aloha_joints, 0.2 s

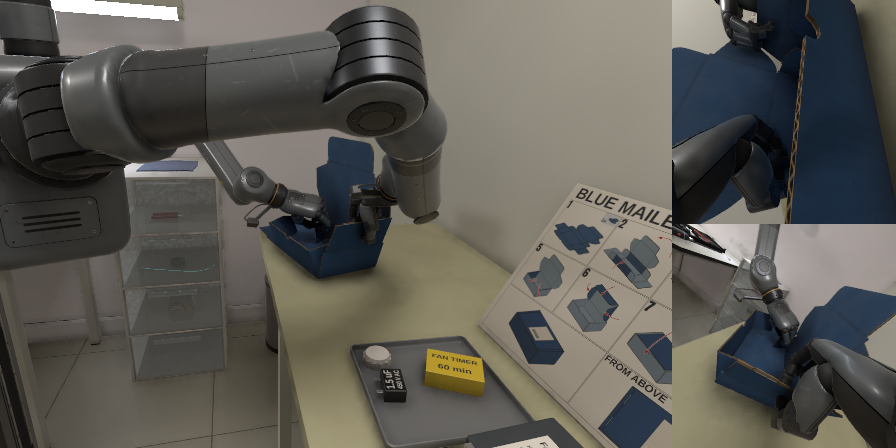R joints 92 62 -114 92 -14 30 95, 568 -52 102, 4 16 -99, 21 96 17, 0, tips 17 27 108, 24 43 105, 6 45 64, -14 43 57. L joints 86 70 -125 109 -35 -36 101, 604 172 40, 62 19 -76, -59 75 -29, 0, tips 12 -37 106, 24 -49 109, 6 -45 64, -14 -43 57. Torso joints 621. Base. Camera 74 -711 407, 52 79 -32, 84 -53 4
[1.493, 1.225, -2.186, 1.902, -0.610, -0.627, 1.771, 0.00, 0.012, -0.037, 0.106, 0.024, -0.049, 0.109, 0.006, -0.045, 0.064, -0.014, -0.043, 0.057, 1.612, 1.078, -1.988, 1.608, -0.238, 0.529, 1.652, 0.00, 0.017, 0.027, 0.108, 0.024, 0.043, 0.105, 0.006, 0.045, 0.064, -0.014, 0.043, 0.057, 0.621, 0.000, 0.000, 0.000]

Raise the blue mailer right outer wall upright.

[1.472, 1.207, -2.184, 1.879, -0.626, -0.618, 1.787, 0.00, 0.021, -0.056, 0.095, 0.023, -0.030, 0.092, 0.006, -0.045, 0.064, -0.013, -0.043, 0.057, 1.626, 1.039, -1.988, 1.593, -0.231, 0.516, 1.681, 0.00, 0.018, 0.031, 0.106, 0.023, 0.040, 0.103, 0.006, 0.045, 0.064, -0.013, 0.042, 0.057, 0.620, 0.000, 0.000, -0.001]
